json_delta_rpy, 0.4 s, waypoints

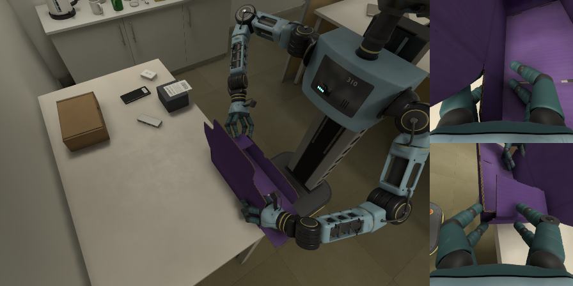R 405 -133 875, 42 75 -52, 86 -14 49, 53, tips 19 -38 132, 19 32 132, -19 31 132, -19 -32 132. L 538 109 835, 22 -82 -52, -95 -5 -32, 26, tips 19 21 131, 19 -21 131, -19 -21 131, -19 21 131. Base. Camera 826 299 1618, -34 -49 -80, -84 54 3

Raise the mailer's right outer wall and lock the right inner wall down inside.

{"right": {"position": {"x": 6.7, "y": 5.4, "z": 2.2}, "rotation": {"roll": -1.5, "pitch": -0.5, "yaw": 2.5}, "grip": 0.46, "thumb": {"thumb_x": 0.0, "thumb_y": 1.1, "thumb_z": -0.1}, "index": {"index_x": 0.0, "index_y": 0.1, "index_z": -0.2}, "middle": {"middle_x": 0.0, "middle_y": 0.1, "middle_z": -0.2}, "ring": {"ring_x": 0.0, "ring_y": 3.8, "ring_z": 0.1}}, "left": {"position": {"x": -0.1, "y": -0.5, "z": -12.5}, "rotation": {"roll": 0.0, "pitch": 0.3, "yaw": -0.1}, "grip": 0.10, "thumb": {"thumb_x": 0.0, "thumb_y": -1.5, "thumb_z": 0.1}, "index": {"index_x": 0.0, "index_y": 4.0, "index_z": -1.0}, "middle": {"middle_x": 0.0, "middle_y": 0.1, "middle_z": 0.1}, "ring": {"ring_x": 0.0, "ring_y": 31.9, "ring_z": 1.7}}, "base": {"forward": 0.3, "left": 0.0, "turn_left": 0.0}}
